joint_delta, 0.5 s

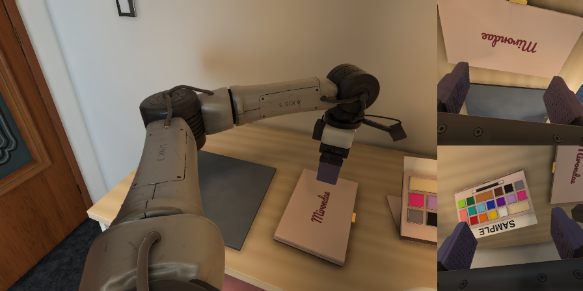R joints 111 22 -92 91 -70 96 -110, 515 -51 1088, 0 0 -100, 0 100 0, 94. L joints 86 36 -81 98 -92 97 -33, 541 161 932, 0 0 -100, -100 8 0, 94. Torso joints 470. Base. Camera 11 182 1290, 76 36 -54, 41 -91 -3

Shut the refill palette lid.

done
